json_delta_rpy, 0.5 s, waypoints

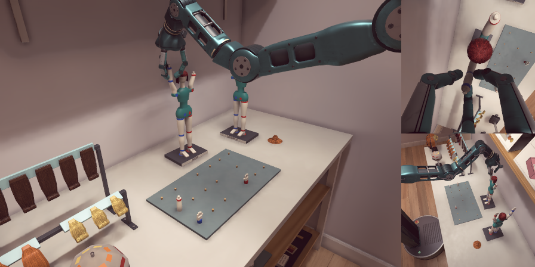R 732 28 361, 16 -4 -99, -96 21 -17, 24, tips 0 -21 152, 17 10 152, -18 10 151. Base. Camera -10 674 596, 61 -66 -44, -74 -67 -2

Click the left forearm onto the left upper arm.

{"arm": {"position": {"x": -0.6, "y": 0.6, "z": 24.1}, "rotation": {"roll": 0.0, "pitch": 0.1, "yaw": 0.0}, "grip": 0.22, "thumb": {"thumb_x": 0.0, "thumb_y": -4.7, "thumb_z": 1.1}, "index": {"index_x": 4.0, "index_y": 2.0, "index_z": 1.0}, "middle": {"middle_x": -4.6, "middle_y": 2.0, "middle_z": -0.1}}}
